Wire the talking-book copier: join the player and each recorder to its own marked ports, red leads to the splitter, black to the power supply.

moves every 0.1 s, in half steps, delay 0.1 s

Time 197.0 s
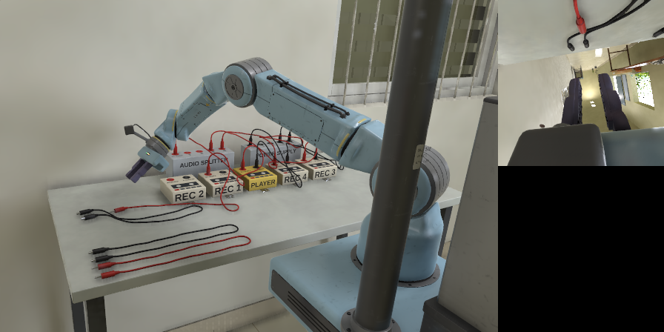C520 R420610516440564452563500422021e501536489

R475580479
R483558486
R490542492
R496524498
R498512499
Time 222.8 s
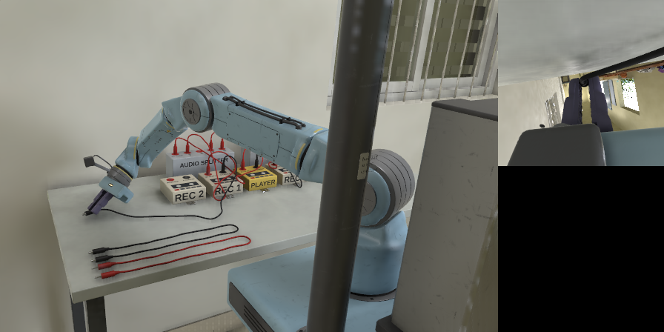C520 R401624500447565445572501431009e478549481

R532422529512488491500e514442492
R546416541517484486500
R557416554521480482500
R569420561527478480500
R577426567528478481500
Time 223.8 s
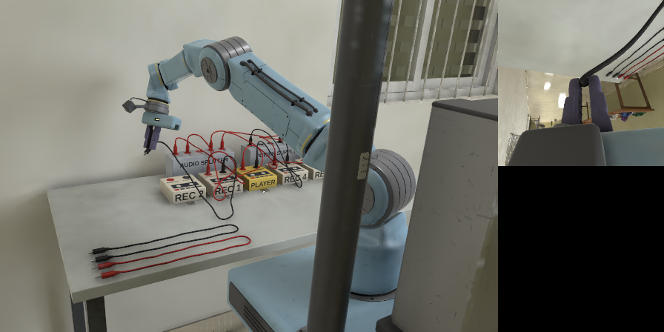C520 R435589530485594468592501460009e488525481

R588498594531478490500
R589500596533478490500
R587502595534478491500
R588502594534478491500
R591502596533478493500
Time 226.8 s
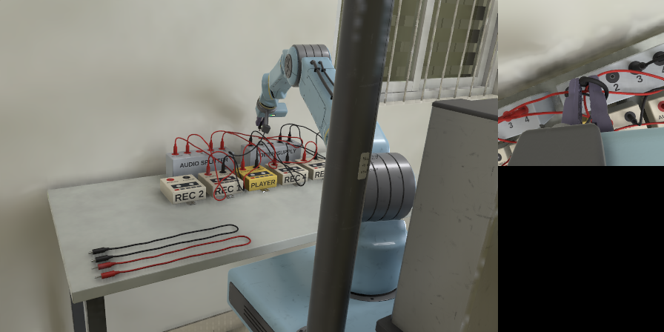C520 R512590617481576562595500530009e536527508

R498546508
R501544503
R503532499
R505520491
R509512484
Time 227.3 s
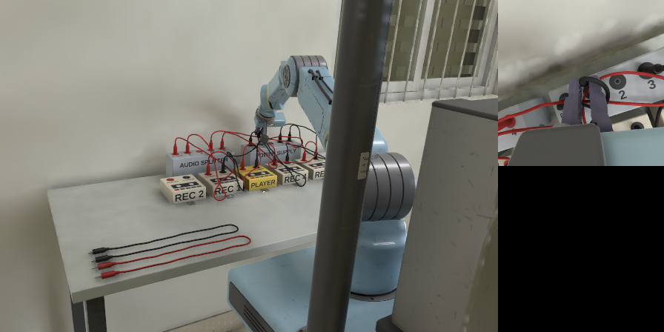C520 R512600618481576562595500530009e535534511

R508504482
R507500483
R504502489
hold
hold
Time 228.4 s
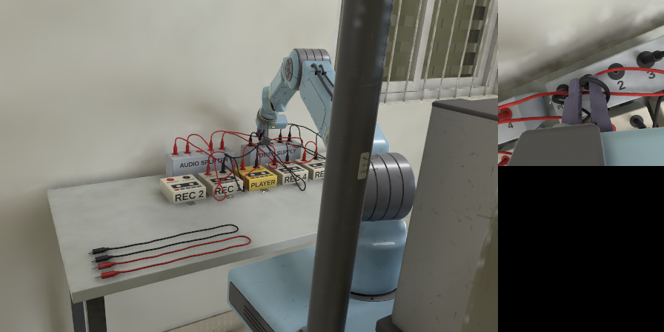C520 R512600615481576562595500530009e536530509

R492508502
hold
hold
hold
hold
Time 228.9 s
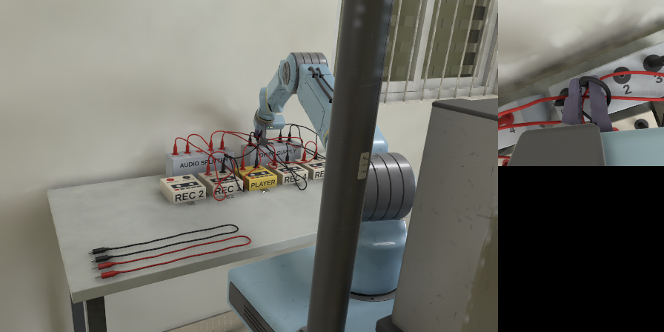C520 R511601616481576562595500530009e535532510

hold
R497492501
R500484500
R506486497
R514494492
R519498490
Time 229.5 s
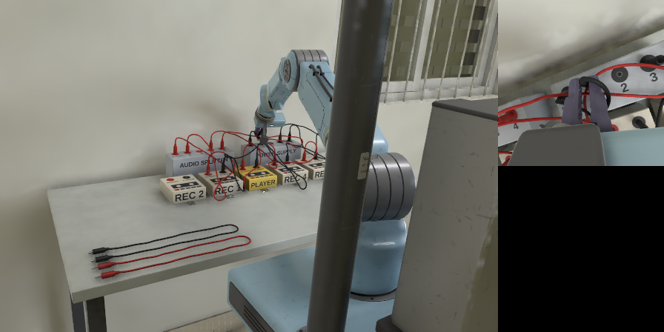C520 R511599615481576562595500530009e535530509

R519500490
R510510494
R500516500
R490512506
R486504508
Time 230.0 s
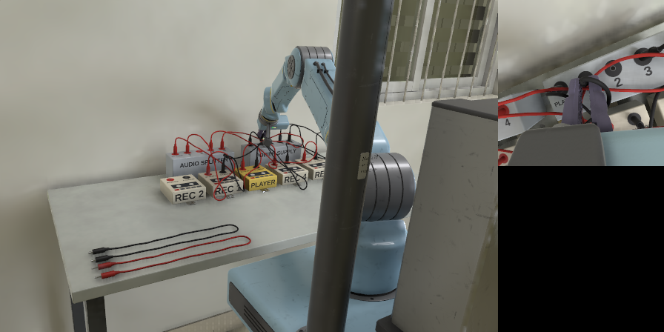C520 R513601614481576562595500530009e537529509

R494500503
R504498497
R505498496
hold
hold
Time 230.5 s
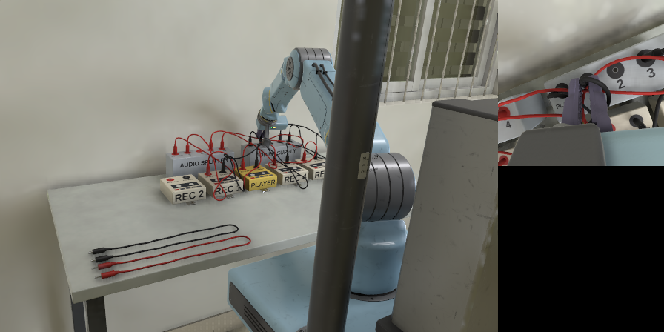C520 R513601614481576562595500530009e537529509

hold
R502500501
R503502499
R503504499
R502508501
R502512501
R500512500
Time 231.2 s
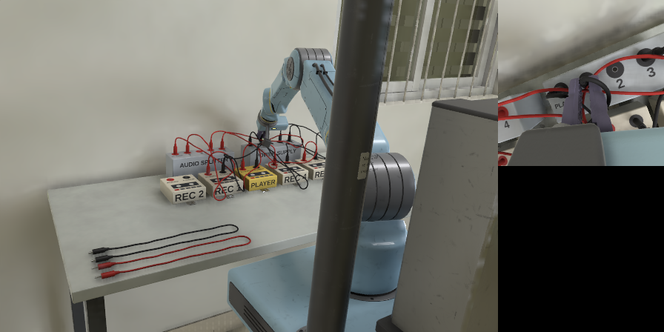C520 R513602614481576562595500530009e537530510

R501514498
R500518500
R500520500
R501524498
R501528498
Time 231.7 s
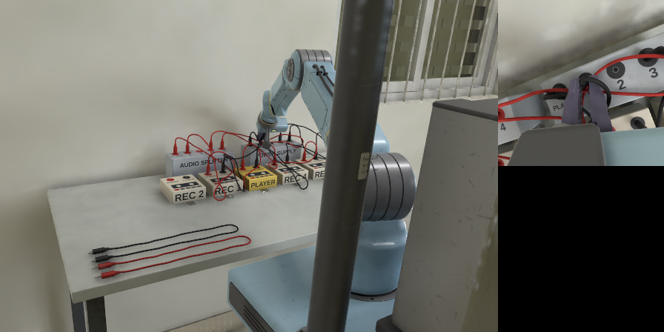C520 R513603614481575563595500530009e537530510

R500532500
R500536500
R500538500
R500504500497500501500
R500502500496500500500
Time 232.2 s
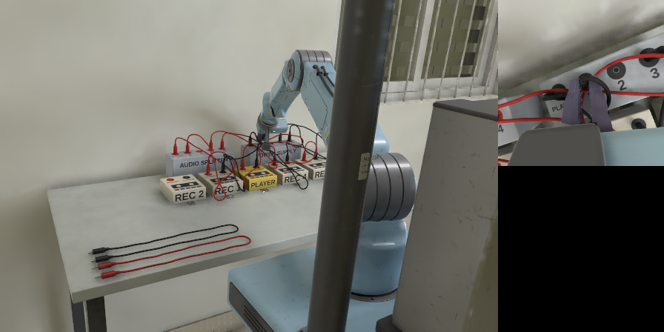C520 R513604614481574564595499530009e537531510

hold
hold
hold
hold
R501502498497500501510
R501502498497500501508
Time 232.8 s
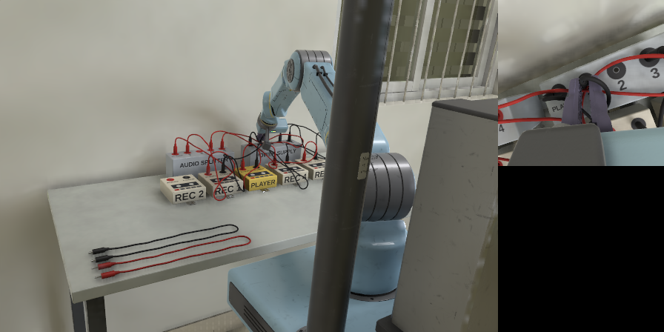C520 R513604615480576562595500530009e537531510

hold
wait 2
R500502500
R498500499
R498494499
R500490500
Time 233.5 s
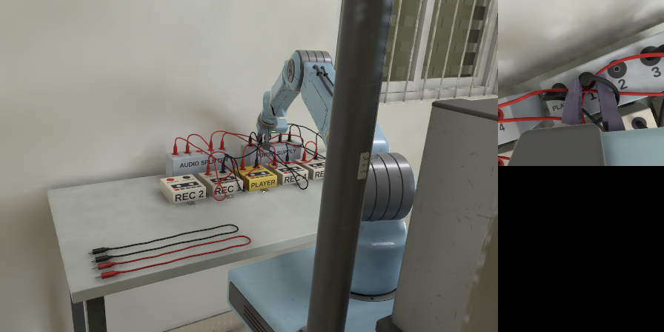C520 R513604614480576562595500530017e537530510

hold
R502498501
R502498501
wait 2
R500500500500500500483
hold
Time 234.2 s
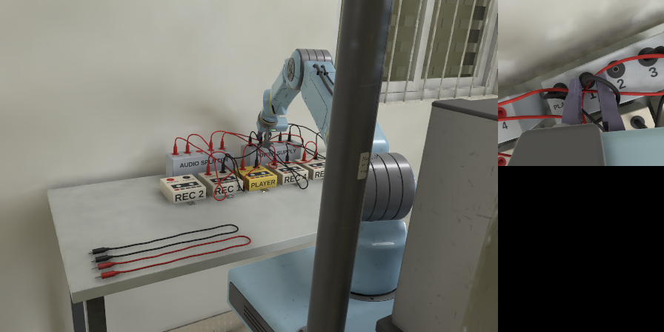C520 R513602614480576562595501530017e538530510

hold
hold
R500500500
hold
hold
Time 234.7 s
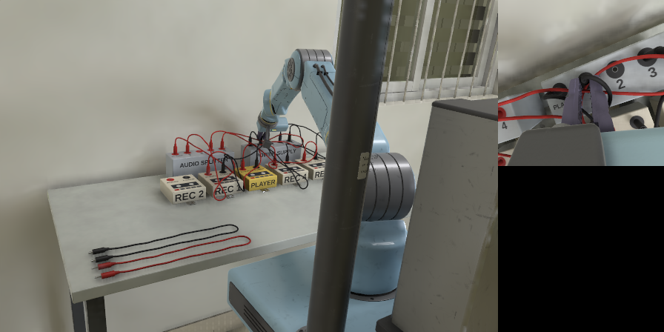C520 R514602614480576562595500530010e538530510

hold
R500502500
R500506500
R498512499
R498516499
R498522499
R500526500
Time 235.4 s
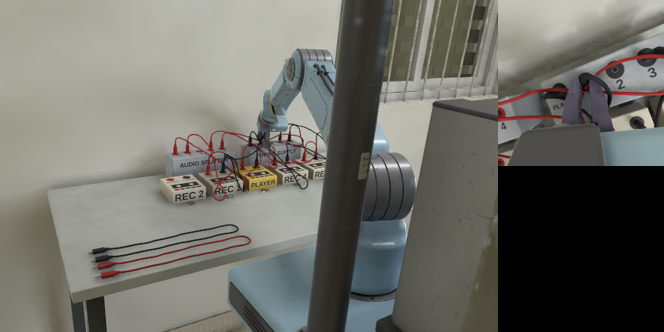C520 R514602614480575563595500530010e538530510

R500530500
R500536500
R501540498
R500502500498500499500
R500502500494500499500
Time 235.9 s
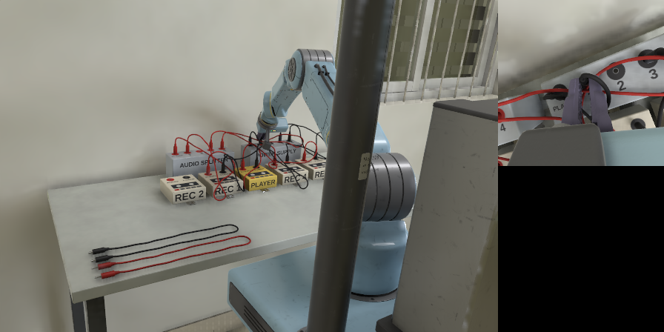C520 R513603615480574564595500530009e538530510

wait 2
R500502500500500500500
hold
R501500498498500499500
R501496498
R501490498
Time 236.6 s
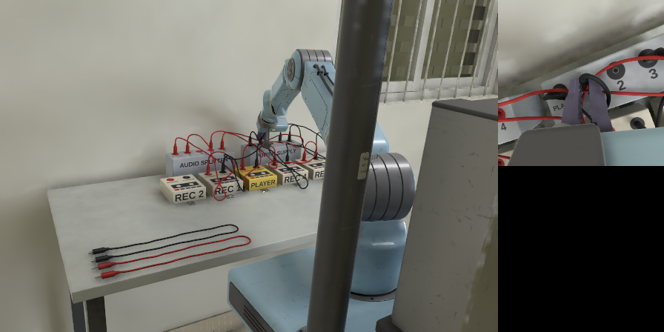C520 R513603615480576562595500530009e538530510

R500482500
R495476504500500500500
R490478510
R488480514
R491484509
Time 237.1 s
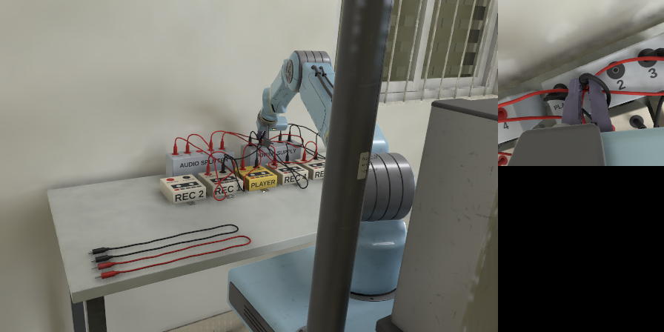C520 R513602615481578560595500530010e537531510

R503506495
R510508490
R511502488
hold
hold
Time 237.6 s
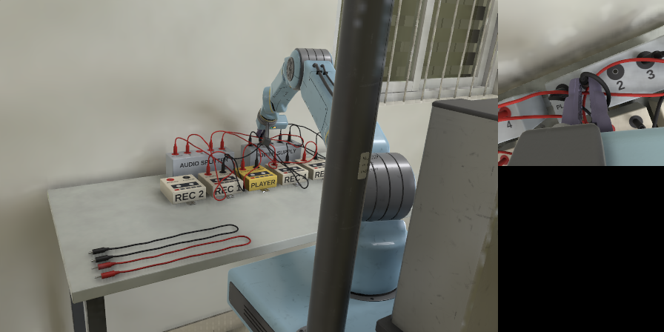C520 R513600615480576562595500530009e537529509

hold
hold
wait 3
R500502500
R499506502
R499510502
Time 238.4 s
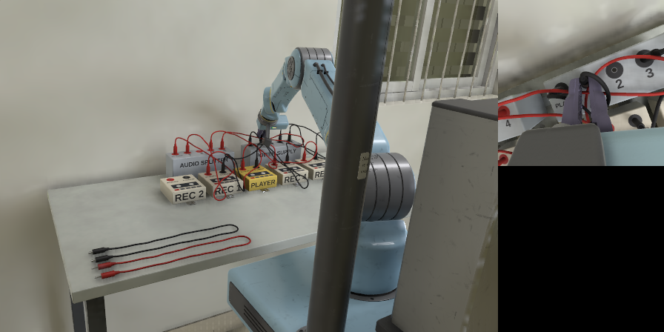C520 R513601614480576562595500530009e538529509

R500512500
R501516498
R501522498
R500526500
R500532500
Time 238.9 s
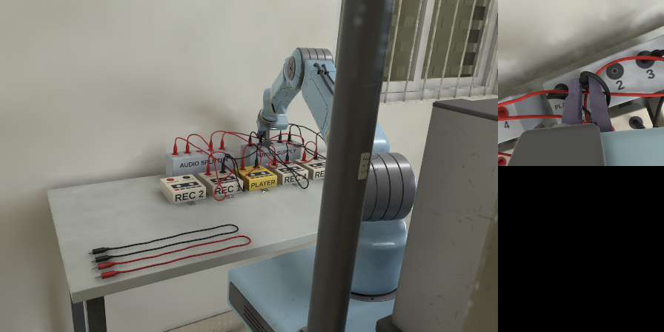C520 R513601615480575563595500530009e538529510

R501536498
R499502502500500500500
R501502498496500500500
hold
hold
